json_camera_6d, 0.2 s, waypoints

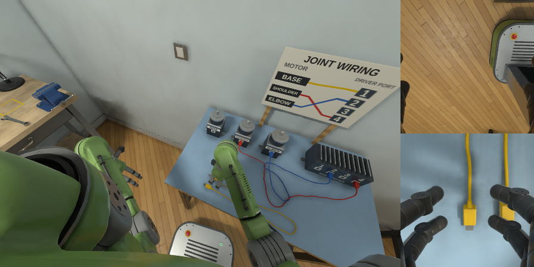R 94 217 739, 1 59 81, -59 65 -48, 47, tips 18 -31 147, 18 31 147, -18 31 147, -18 -31 147. L -357 201 704, 0 59 81, 96 21 -16, 126, tips 18 74 147, 18 -74 147, -18 -74 147, -18 74 147. Base. Camera 772, 0 -59 -81
{"right": {"position": [0.094, 0.217, 0.739], "rotation": [0.810, 0.470, -0.351, -0.587, 0.654, -0.477], "gripper": 0.047, "thumb": [0.018, -0.031, 0.147], "index": [0.018, 0.031, 0.147], "middle": [-0.018, 0.031, 0.147], "ring": [-0.018, -0.031, 0.147]}, "left": {"position": [-0.357, 0.201, 0.704], "rotation": [0.265, -0.776, 0.572, 0.964, 0.214, -0.157], "gripper": 0.126, "thumb": [0.018, 0.074, 0.147], "index": [0.018, -0.074, 0.147], "middle": [-0.018, -0.074, 0.147], "ring": [-0.018, 0.074, 0.147]}, "base": [0.000, 0.000, 0.000]}

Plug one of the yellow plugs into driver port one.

{"right": {"position": [0.087, 0.220, 0.745], "rotation": [0.809, 0.476, -0.344, -0.587, 0.652, -0.480], "gripper": 0.047, "thumb": [0.018, -0.031, 0.146], "index": [0.018, 0.032, 0.147], "middle": [-0.018, 0.031, 0.147], "ring": [-0.018, -0.031, 0.147]}, "left": {"position": [-0.356, 0.201, 0.704], "rotation": [0.265, -0.777, 0.571, 0.964, 0.214, -0.156], "gripper": 0.126, "thumb": [0.018, 0.074, 0.147], "index": [0.018, -0.074, 0.147], "middle": [-0.018, -0.074, 0.147], "ring": [-0.018, 0.074, 0.147]}, "base": [0.000, 0.000, 0.000]}
